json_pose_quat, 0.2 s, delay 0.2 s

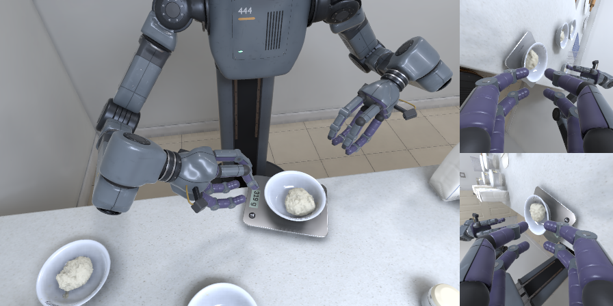R 528 -114 168, -13 77 -62, 11 -61 -78, 27, tips 22 -23 176, 22 23 176, -22 23 176, -22 -24 176. L 429 161 167, 40 -69 -60, 30 -52 80, 28, tips 22 23 176, 22 -23 176, -22 -23 176, -22 24 176. Camera 928 -181 707, -68 7 -73, 13 99 -2
{"right": {"position": [0.528, -0.114, 0.168], "rotation": [0.433, -0.897, -0.079, 0.037], "gripper": 0.027, "thumb": [0.022, -0.023, 0.176], "index": [0.022, 0.023, 0.176], "middle": [-0.022, 0.023, 0.176], "ring": [-0.022, -0.024, 0.176]}, "left": {"position": [0.429, 0.161, 0.167], "rotation": [0.433, 0.863, 0.233, 0.117], "gripper": 0.028, "thumb": [0.022, 0.023, 0.176], "index": [0.022, -0.023, 0.176], "middle": [-0.022, -0.023, 0.176], "ring": [-0.022, 0.024, 0.176]}}

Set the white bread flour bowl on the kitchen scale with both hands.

{"done": true}
